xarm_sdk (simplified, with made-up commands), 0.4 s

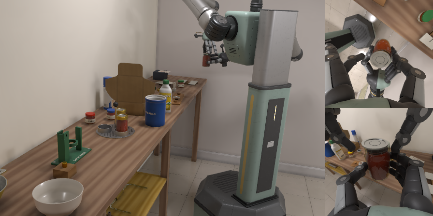R 454 -6 224, 30 93 -20, 95 -31 0, 47, tips 0 -33 145, 23 31 147, 0 31 147, -23 31 146. L 451 3 274, -10 3 -99, 95 -30 -11, 66, tips 0 42 144, 23 -99 133, 0 -41 142, -23 -101 131. Base. Camera -1391 1380 590, 83 -48 -29, -49 -87 4
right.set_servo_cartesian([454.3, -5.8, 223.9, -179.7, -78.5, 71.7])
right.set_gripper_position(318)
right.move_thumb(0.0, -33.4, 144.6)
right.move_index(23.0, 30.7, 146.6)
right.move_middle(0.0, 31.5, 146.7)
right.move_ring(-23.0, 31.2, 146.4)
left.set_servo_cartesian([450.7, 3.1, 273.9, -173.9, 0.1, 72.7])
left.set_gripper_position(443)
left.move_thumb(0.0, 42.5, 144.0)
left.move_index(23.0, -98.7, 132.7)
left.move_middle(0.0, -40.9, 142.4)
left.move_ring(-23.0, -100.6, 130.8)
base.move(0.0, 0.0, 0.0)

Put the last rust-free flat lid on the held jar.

right.set_servo_cartesian([453.1, -5.9, 224.3, -181.6, -78.4, 73.6])
right.set_gripper_position(217)
right.move_thumb(0.0, -0.9, 132.7)
right.move_index(23.0, 13.3, 142.4)
right.move_middle(0.0, 12.3, 141.8)
right.move_ring(-23.0, 12.2, 141.6)
left.set_servo_cartesian([452.5, 2.1, 277.7, -174.7, 0.1, 72.7])
left.set_gripper_position(471)
left.move_thumb(0.0, 46.9, 143.3)
left.move_index(23.0, -102.7, 128.7)
left.move_middle(0.0, -41.1, 142.0)
left.move_ring(-23.0, -102.8, 128.6)
base.move(-0.1, 0.1, 0.0)
